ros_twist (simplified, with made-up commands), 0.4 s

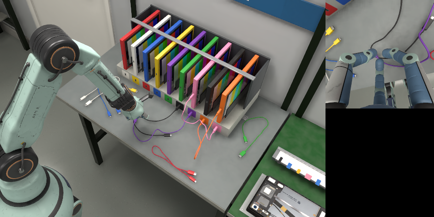R 466 -79 86, 42 6 -91, -73 -57 -37, 13, tips 0 -15 147, 12 7 146, -13 7 146. Base. Camera -137 -678 1205, 48 38 -79, 61 -79 -1

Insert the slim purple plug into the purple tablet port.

twist: {linear: {x: -0.048, y: 0.024, z: -0.031}, angular: {x: 0.59, y: -0.31, z: -0.05}}
gripper: {position: 0.013}
thumb: {thumb_x: 0.000, thumb_y: 0.000, thumb_z: 0.000}
index: {index_x: 0.000, index_y: 0.000, index_z: 0.000}
middle: {middle_x: 0.000, middle_y: 0.000, middle_z: 0.000}
cmd_vel: {linear: {x: 0.000, y: 0.000}, angular: {z: 0.000}}
